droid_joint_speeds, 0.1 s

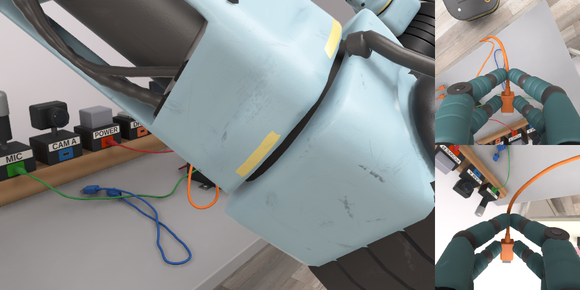R joints 94 12 -55 83 73 -83 -98, 555 70 341, 47 53 -70, -88 36 -32, 0, tips 19 -2 130, 19 7 131, -19 12 131, -19 -13 131. L joints 134 39 -99 87 123 -110 -57, 437 183 341, 1 1 -100, 32 95 1, 0, tips 19 7 132, 19 -7 132, -19 -13 131, -19 13 131. Torso joints 578. Base. Camera -13 415 369, 76 -56 -32, -59 -81 0

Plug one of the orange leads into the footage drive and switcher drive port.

[-0.01, -0.01, 0.00, -0.06, 0.00, 0.02, -0.05, 1.00, 0.000, 0.000, 0.000, 0.000, 0.000, 0.000, 0.000, 0.000, 0.000, 0.000, 0.000, 0.000, -0.03, -0.04, -0.01, -0.06, -0.02, 0.01, -0.04, 1.00, 0.000, 0.000, 0.000, 0.000, 0.000, 0.000, 0.000, 0.000, 0.000, 0.000, 0.000, 0.000, 0.000, 0.041, 0.009, -0.16]
